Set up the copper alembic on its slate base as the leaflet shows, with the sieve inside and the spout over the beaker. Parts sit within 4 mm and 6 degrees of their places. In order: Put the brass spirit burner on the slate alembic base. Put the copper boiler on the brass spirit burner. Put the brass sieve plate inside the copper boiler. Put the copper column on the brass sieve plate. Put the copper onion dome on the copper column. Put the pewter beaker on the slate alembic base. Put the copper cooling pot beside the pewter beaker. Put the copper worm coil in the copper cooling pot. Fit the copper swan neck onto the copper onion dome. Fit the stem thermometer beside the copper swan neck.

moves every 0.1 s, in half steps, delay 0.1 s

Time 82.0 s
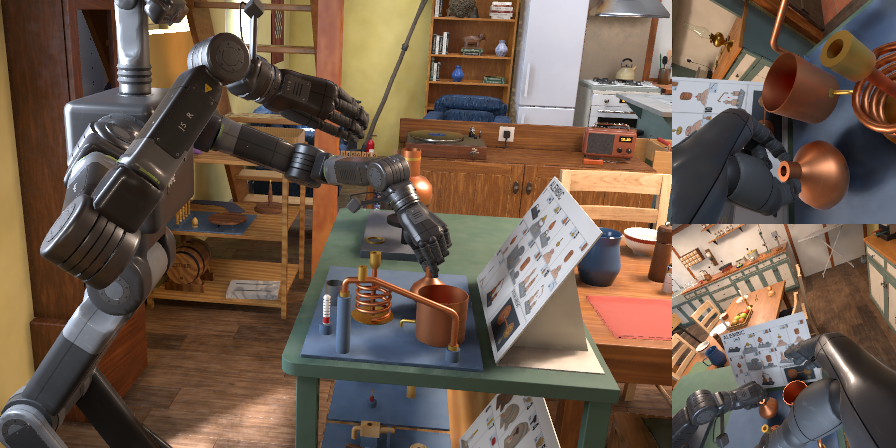C518 R499544528527552581595501468096t515488623i521606624m504606625r487607622l472604602e424577458 L554631584534593510464503593008t515470624i515437626m506456574r490460566l479460559e485596665

Lt501488496i502513495m500500497r500500497l500500497
L499494503t501486496i502513496
L499488503t501486496i502513496m500500497r500500497
L498478504m500500497r500500497l501499498
L496468509500498500500m500500497l501499498
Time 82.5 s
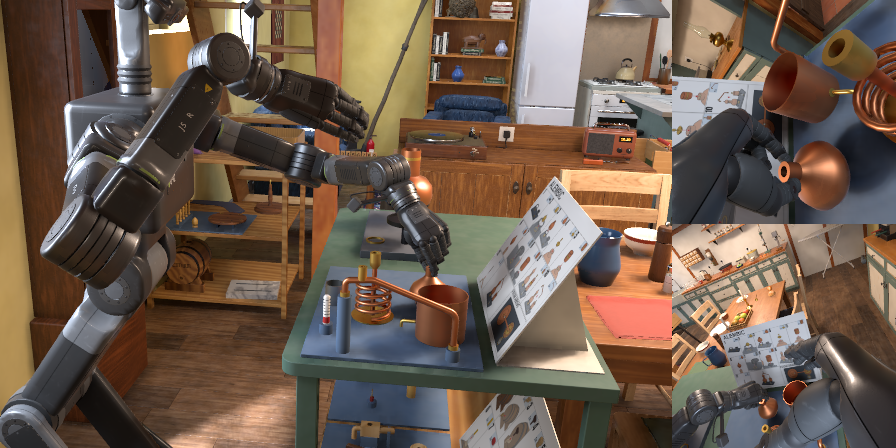C518 R499544528527552581595501468096t515488623i521606624m504606625r487607622l472604602e424577458 L554630585534593510464503593007t515470624i515439625m507456571r490460562l479460556e486595665

L497456521500494500500m500500497r500500497l501499498
L498444534500492500500m500500497r500500497l500500498
L501432549498490501500
L500422564498488501500m500500497r500499498l500500498
L501416580500486500500
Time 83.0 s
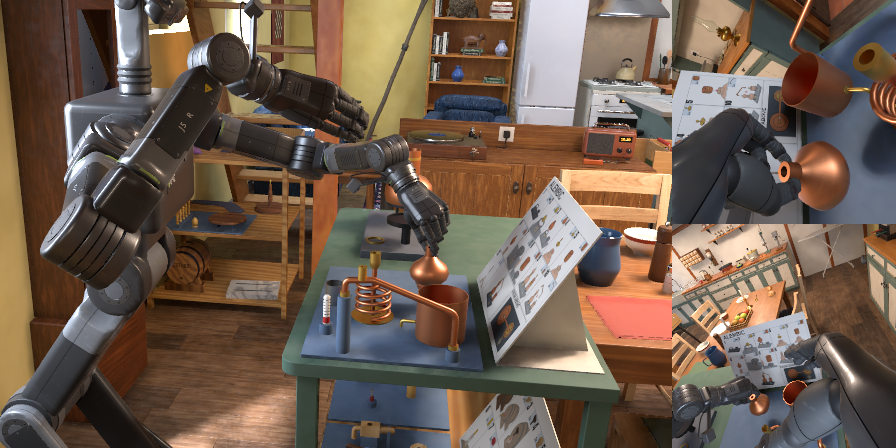C518 R499544528527552581595501468096t515488623i521606624m504606625r487607622l472604602e424577458 L554618592533594512459503591007t515470624i515439625m507456567r490460558l479460553e486589672

L499422591500484500500
L499428600500484500500m500499498r499499499l500499499
L500436602501484502500e481464559
L502440603501486502500
L501444606500484500500m500500499r500499499
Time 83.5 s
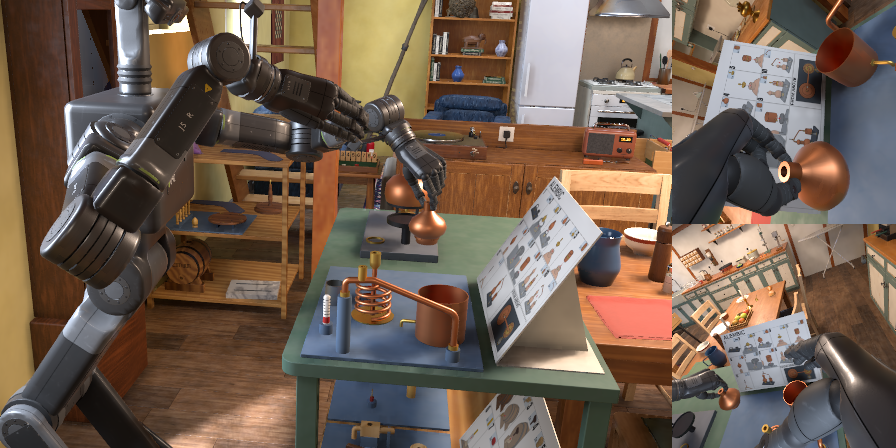C518 R499544528527552581595501468096t515488623i521606624m504606625r487607622l472604602e424577458 L554600615531594516447503585007t515470624i515439625m507455563r490458557l478458551e482581687

L500446609500484500500
L499448610500484500500
L500450612500486500500
L501452613503484501500
L501454613503484501500
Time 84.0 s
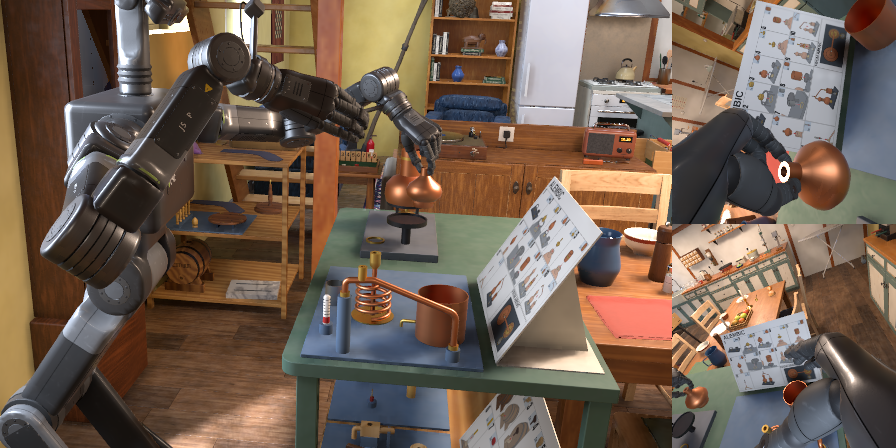C518 R499544528527552581595501468096t515488623i521606624m504606625r487607622l472604602e424577458 L555587643529594520436504577007t515470624i515439625m507455563r490458556l478458551e474575699

L500456612500484500500
L500458612500486500500
L501460613500484500500e471474533
L502462615500484500500
L502464615500484500500
